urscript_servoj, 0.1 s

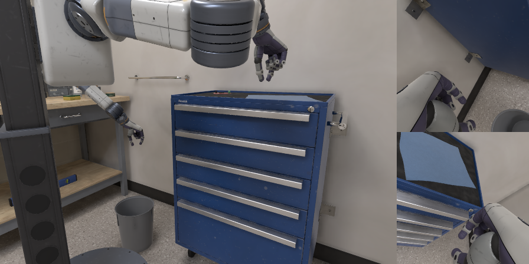R joints 44 68 -28 118 -119 83 -143, 520 -347 1053, 0 0 -100, 100 0 0, 8, tips 16 29 123, 16 62 124, 6 43 73, -10 40 65, -21 39 59. L joints -10 75 -43 104 -4 -24 75, 363 426 684, 1 7 -100, -99 11 0, 17, tips 15 -24 125, 15 -70 126, 6 -44 74, -10 -40 66, -22 -39 60. Torso joints 712. Base. Camera -78 -842 1057, 55 80 -23, 82 -57 0
servoj([0.7625, 1.1899, -0.4904, 2.0649, -2.0778, 1.4539, -2.5001]) # right
rq_move(233) # right
set_thumb([0.016, 0.029, 0.123]) # right
set_index([0.016, 0.062, 0.124]) # right
set_middle([0.006, 0.043, 0.073]) # right
set_ring([-0.010, 0.040, 0.065]) # right
set_little([-0.021, 0.039, 0.059]) # right
servoj([-0.1803, 1.3080, -0.7494, 1.8170, -0.0673, -0.4181, 1.3106]) # left
rq_move(209) # left
set_thumb([0.015, -0.024, 0.125]) # left
set_index([0.015, -0.070, 0.126]) # left
set_middle([0.006, -0.044, 0.074]) # left
set_ring([-0.010, -0.040, 0.066]) # left
set_little([-0.022, -0.039, 0.060]) # left
set_torso([0.712])
set_base([0.000, 0.000, 0.0000])

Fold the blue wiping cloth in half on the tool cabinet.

rq_move(210) # right
set_thumb([0.015, 0.024, 0.124]) # right
set_index([0.015, 0.070, 0.125]) # right
set_middle([0.006, 0.043, 0.075]) # right
set_ring([-0.010, 0.040, 0.066]) # right
set_little([-0.021, 0.039, 0.060]) # right
servoj([-0.1592, 1.4653, -0.7330, 1.9723, 0.0720, -0.4282, 1.3266]) # left
rq_move(208) # left
set_little([-0.021, -0.039, 0.060]) # left
